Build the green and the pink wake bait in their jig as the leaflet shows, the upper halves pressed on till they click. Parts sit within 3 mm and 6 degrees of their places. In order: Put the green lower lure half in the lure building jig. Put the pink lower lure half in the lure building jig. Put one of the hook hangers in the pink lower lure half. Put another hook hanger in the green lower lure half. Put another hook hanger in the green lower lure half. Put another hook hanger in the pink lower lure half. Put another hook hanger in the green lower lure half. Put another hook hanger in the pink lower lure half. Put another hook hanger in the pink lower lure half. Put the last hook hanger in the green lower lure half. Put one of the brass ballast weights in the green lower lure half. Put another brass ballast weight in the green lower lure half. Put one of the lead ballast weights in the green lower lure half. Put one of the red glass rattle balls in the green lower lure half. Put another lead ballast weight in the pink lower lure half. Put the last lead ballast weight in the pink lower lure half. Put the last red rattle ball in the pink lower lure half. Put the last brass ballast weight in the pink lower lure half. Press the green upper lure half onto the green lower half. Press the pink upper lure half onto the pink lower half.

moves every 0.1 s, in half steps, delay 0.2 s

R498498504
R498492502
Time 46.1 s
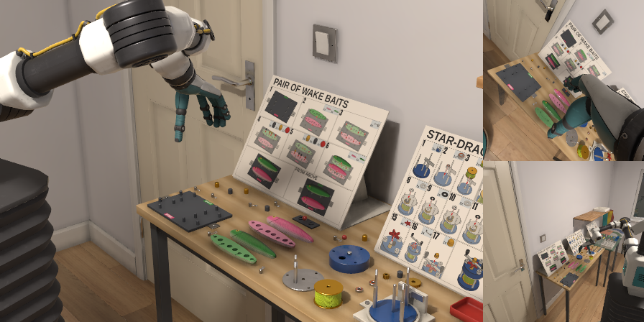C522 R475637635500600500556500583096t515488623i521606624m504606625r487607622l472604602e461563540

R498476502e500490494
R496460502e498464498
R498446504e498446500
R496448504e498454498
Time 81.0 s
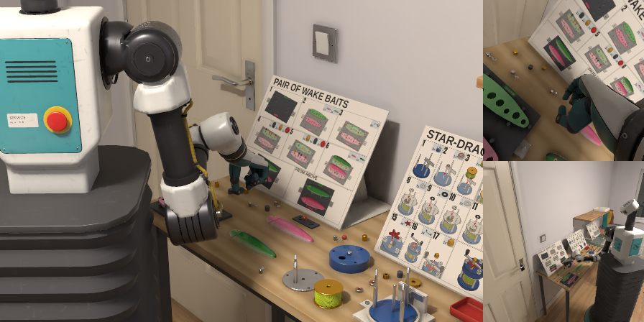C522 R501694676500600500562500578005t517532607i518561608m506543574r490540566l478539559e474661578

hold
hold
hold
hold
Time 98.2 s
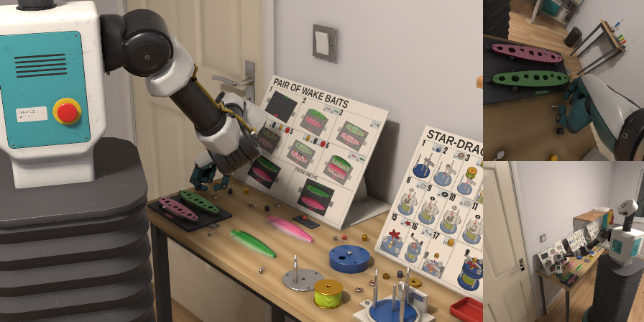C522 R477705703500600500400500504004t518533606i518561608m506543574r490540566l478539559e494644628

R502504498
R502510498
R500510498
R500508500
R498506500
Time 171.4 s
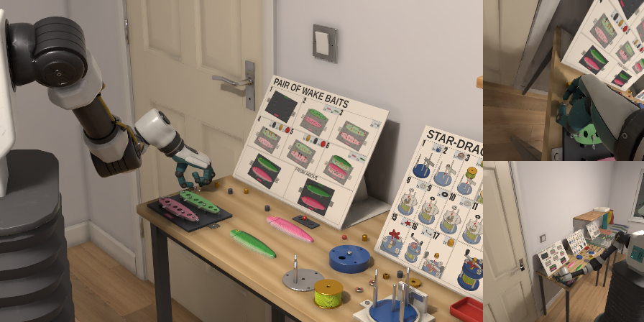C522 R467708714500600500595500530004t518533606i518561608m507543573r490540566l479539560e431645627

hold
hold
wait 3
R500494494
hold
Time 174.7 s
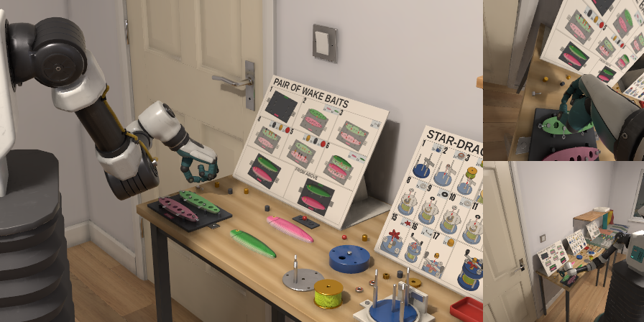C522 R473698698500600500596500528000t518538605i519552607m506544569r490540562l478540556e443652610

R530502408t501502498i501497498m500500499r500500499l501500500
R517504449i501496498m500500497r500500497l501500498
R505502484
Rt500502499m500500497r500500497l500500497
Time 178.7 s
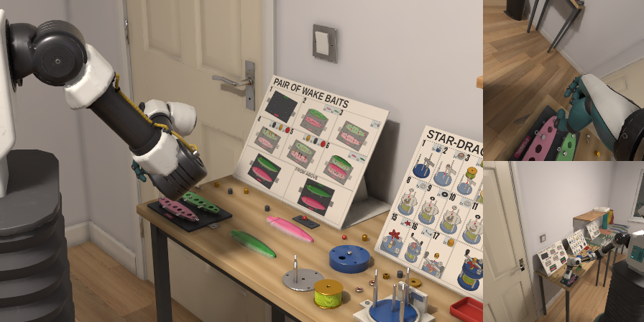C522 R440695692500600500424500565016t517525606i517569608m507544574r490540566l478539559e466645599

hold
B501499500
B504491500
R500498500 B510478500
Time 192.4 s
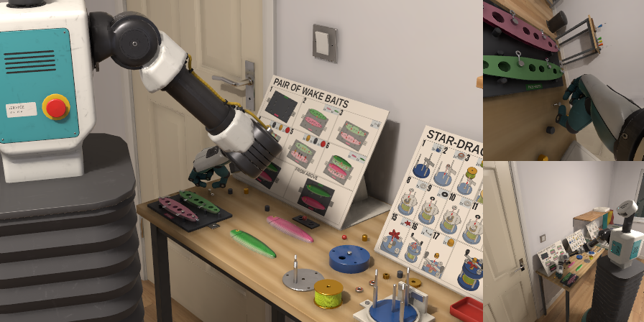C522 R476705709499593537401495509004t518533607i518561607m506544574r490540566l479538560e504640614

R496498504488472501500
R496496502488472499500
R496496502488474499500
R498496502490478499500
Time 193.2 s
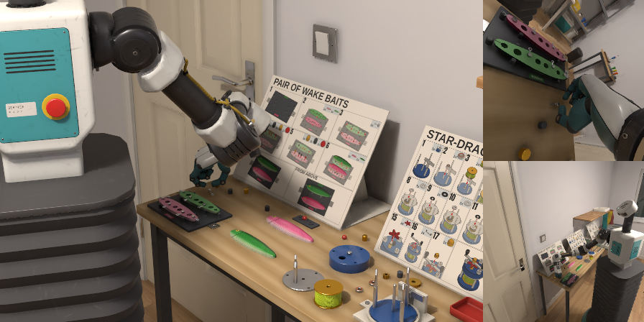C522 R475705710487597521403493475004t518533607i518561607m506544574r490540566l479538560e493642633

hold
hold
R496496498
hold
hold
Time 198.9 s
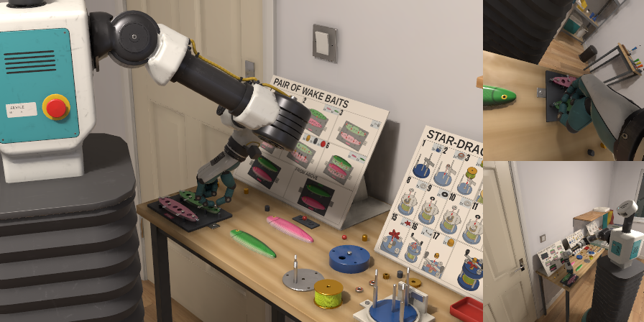C522 R481701673500600500402500482000t518536606i519554608m507544568r490541561l479540555e518624608

R498498502
hold
hold
hold
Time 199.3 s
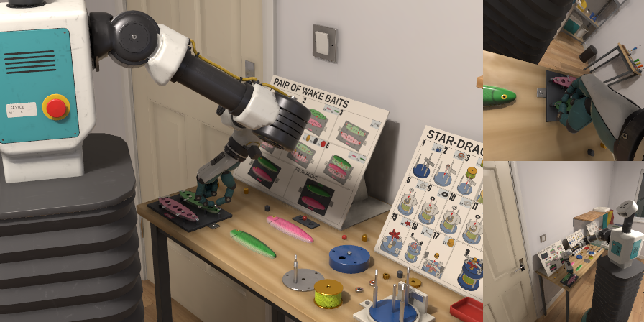C522 R481701673500600500402500482000t518536606i519554608m507544568r490541561l479540555e518624608

R498498500500490500500
R496500500500482500500
R496500500500486500500
hold
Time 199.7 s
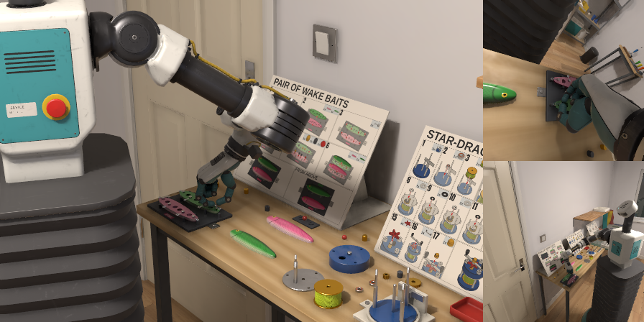C522 R481702673500600500402500478000t518536606i519554608m507544568r490541561l479540555e517625609

hold
R500498500
R500500500
hold
hold
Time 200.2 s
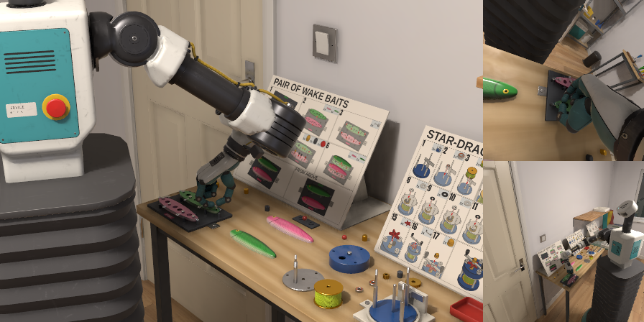C522 R481702673500600500403500474000t518536606i519554608m507544568r490541561l479540555e516628609

R498500500
R498502500
R498504500
R498504500
R498504500
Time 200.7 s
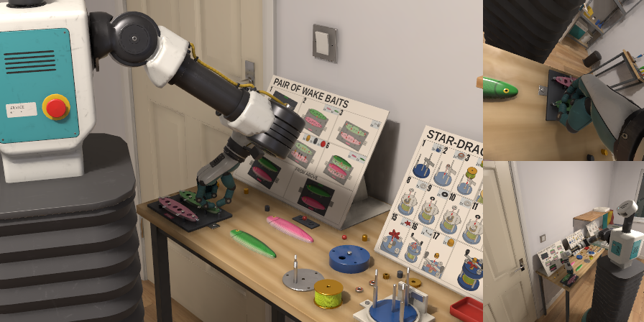C522 R481703673500600500403500474000t518536606i519554608m507544568r490541561l479540555e515628609

R498500500
hold
hold
hold
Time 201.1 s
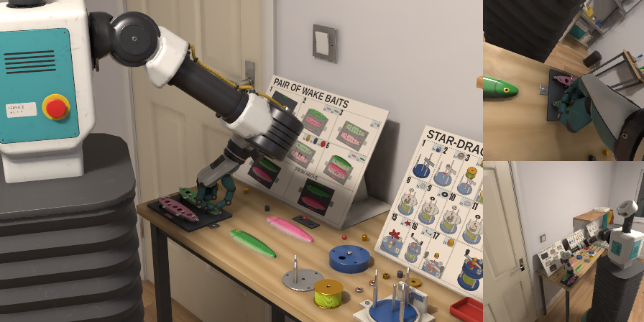C522 R481704673500600500403500474000t518536606i519554608m507544568r490541561l479540555e514629609

R498496500
hold
R498496500
R498496500
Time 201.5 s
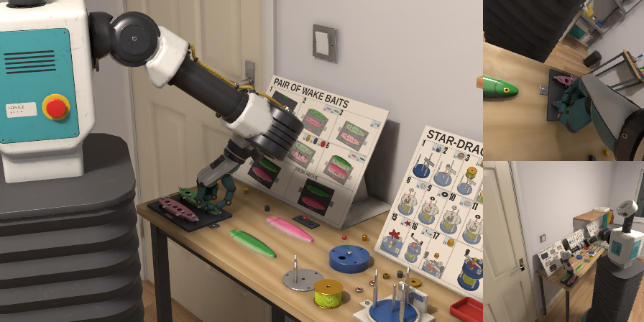C522 R481704673500600500403500474000t518536606i519554608m507544568r490541561l479540555e515629609

R496494500
Rt500502500i500497498
hold
R498496500
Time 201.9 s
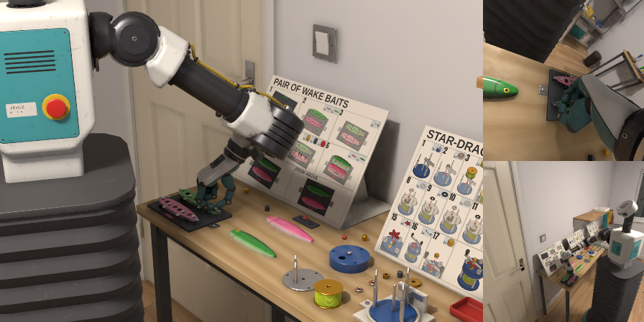C522 R481703673500600500403500474000t518536606i519554608m507544568r490541561l479540555e515629609

hold
hold
hold
R498498502494498496500
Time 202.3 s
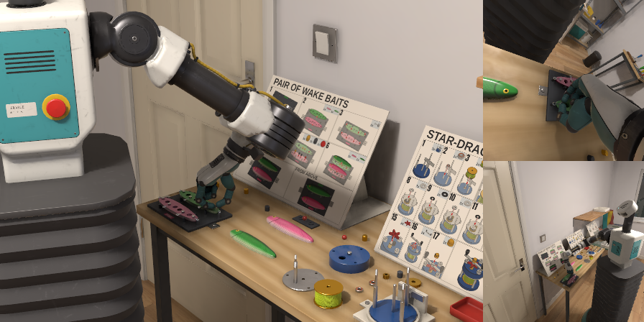C522 R481703673500600500403500474000t518536607i519554608m507544568r490541561l479540555e515628609

R498498502491498491500
R496498504487498489500
R496498502487498487500
R494500502489498489500
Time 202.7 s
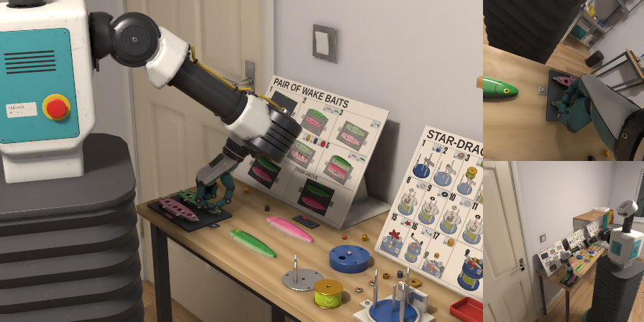C522 R481703673503600497404502473000t518536607i519554608m507544568r490541561l479540555e513631610

R496500502492498494500
R498498502496498496500
R498496500
hold
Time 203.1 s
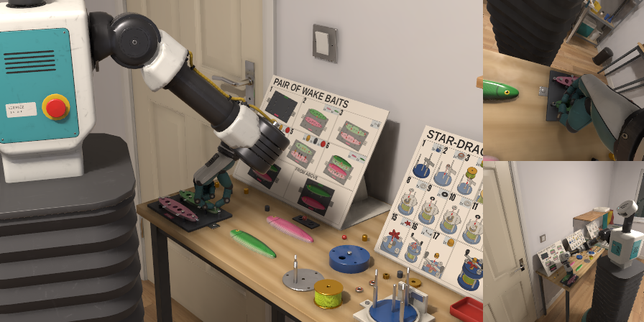C522 R481703673509599489404506471000t518536607i519554608m507544568r490541561l479540555e507637612

hold
R498498500
R498500500
hold
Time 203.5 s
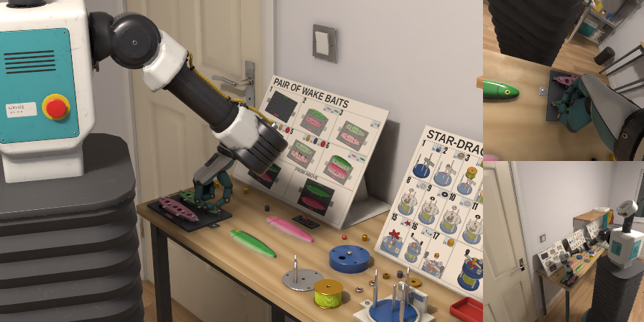C522 R481703673510599489405507471000t518536607i519554608m507544568r490541561l479540555e506638613

R498500500
hold
hold
Rt500503498i500498499
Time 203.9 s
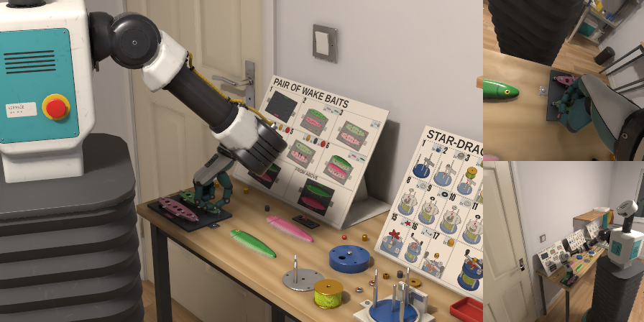C522 R481704673510599489405507471000t518536607i519554608m507544568r490541561l479540555e506638613

hold
hold
Rt500501500i500499500
Rt500499501i500501500
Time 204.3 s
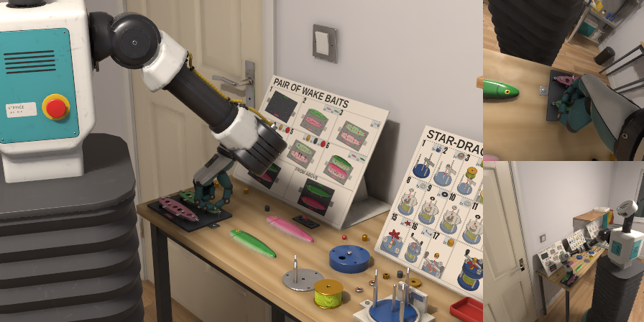C522 R481704673510599489405507471000t518536607i519554608m507544568r490541561l479540555e506638613

Rt500496500i500503499
Rt500494501i499506500
Rt500495500i499508500m500500502r500500502l500500502
Rm500499503l500499503
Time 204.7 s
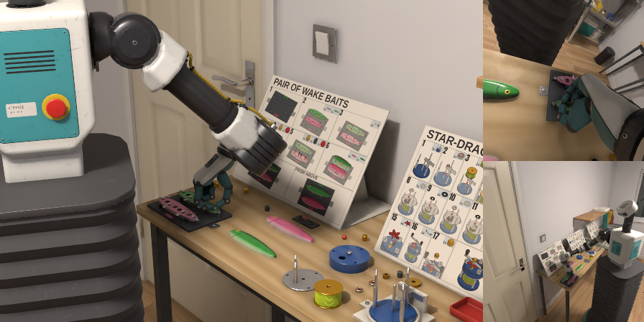C522 R481704673510599489405507471001t518534607i519556608m507544568r490541561l479540555e506638613

Rm500499504
R498496500t500500499m500500504r500500502l500499503
R498490500
R500482500500502500500r500500502
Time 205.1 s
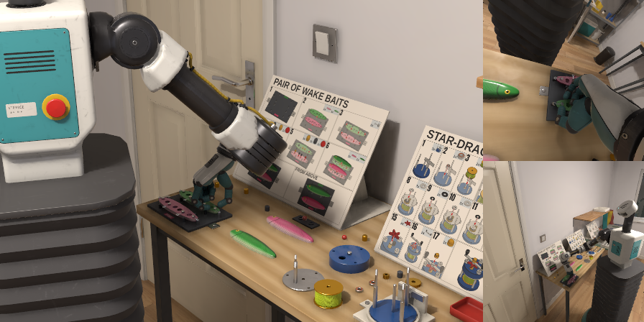C522 R481704673510599489405507471007t518530607i518563608m507543572r490541563l479539558e506638613

R504480506500512500500r500500502
R507482514502522502500
R511488523502528502500
R514494527502532502500
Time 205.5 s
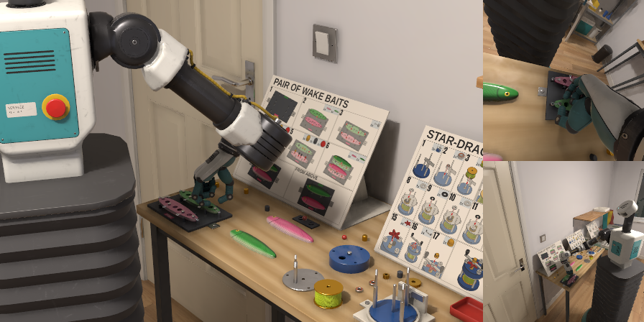C522 R481701674510599488403507476007t518531606i518563608m507543574r490541565l478539559e509636613

R516496531504534502500
R518496531504534502500
R518498531504534502500
R516498531506534500500
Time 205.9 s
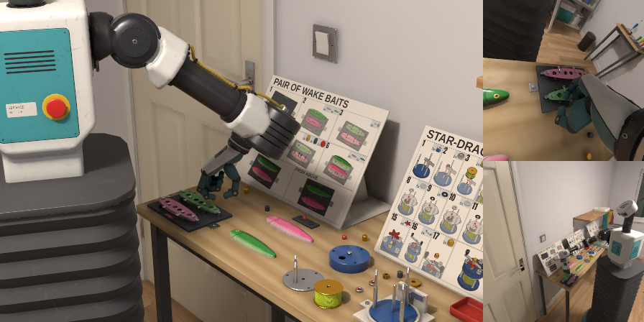C522 R485700680505599488400505499007t518531606i518563608m507543574r490541566l478539560e513630613

R516498531506534500500
R516496529504534500500
R516496529504534500500
R516496531504534500500
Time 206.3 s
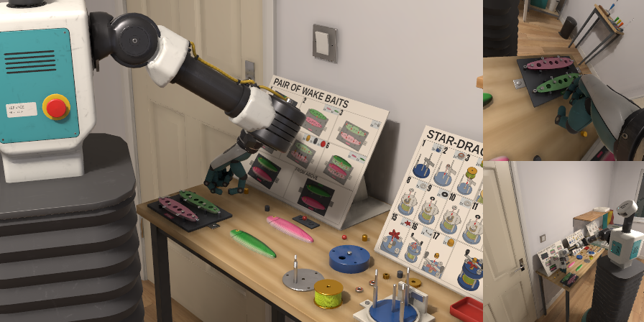C522 R488700687502600491403504524007t518531606i518563608m507543574r490541566l478539560e516626613

R516498531504534500500
R516498531504534500500
R516498529506534498500
R516496529506534498500
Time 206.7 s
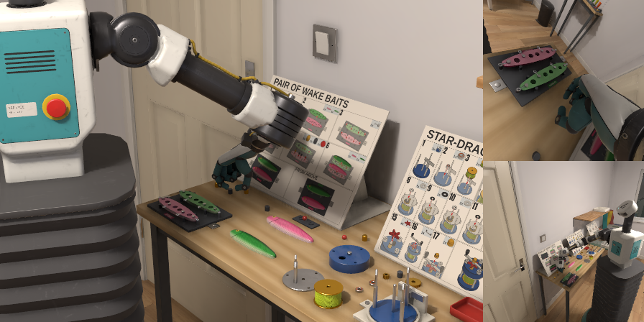C522 R492700693499600493412503548007t518531606i518563608m507543574r490541566l478539560e517624613

R514496531504534498500
R514496531504534498500
R514498531504534498500
R514500529504532498500
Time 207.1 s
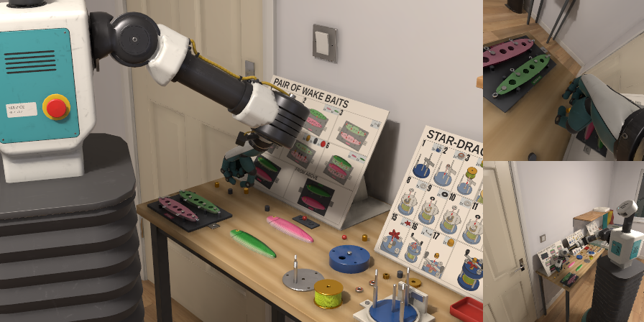C522 R496700700498600496427502568007t518531606i518563608m507543574r490541566l478539560e518624612

R514506529504534498500
R512510525504534496500
R507514516502528496500
R501514508502520498500
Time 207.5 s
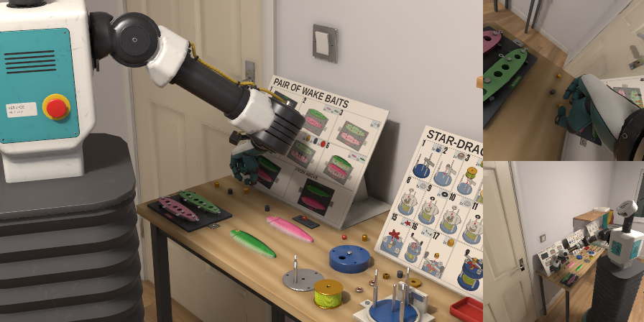C522 R500701706499600499445500584007t518531606i518563608m507543574r490541566l478539560e515627612

R500508502502512498500
R498502500
hold
hold
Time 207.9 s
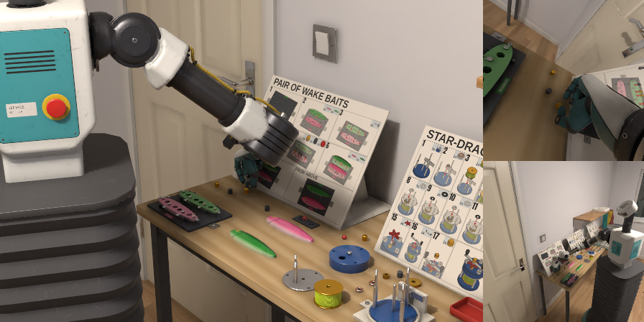C522 R501704708500600500457500590007t518531606i518563608m507543574r490541566l478539560e512632610

R498504498
R498510498
R496510498
R498508500
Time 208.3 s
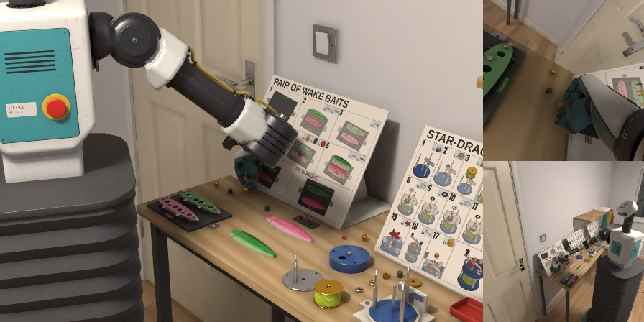C522 R501705708500600500457500590007t518531606i518563608m507543574r490541566l478539560e511633610

R498506500
R498504500
hold
hold
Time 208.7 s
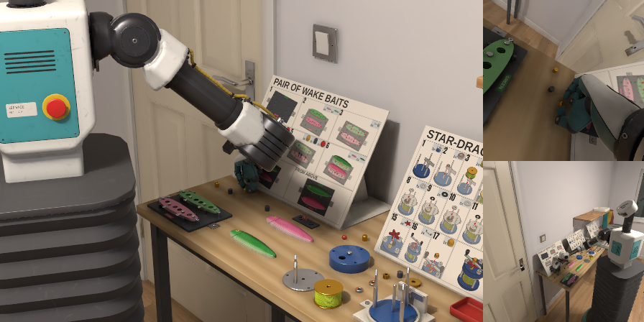C522 R500707708500600500457500590007t518531606i518563608m507543574r490541566l478539560e510635610

hold
Rt500505500i501495500
hold
Ri501495500
Ri500495500
Rt499500500i500495500
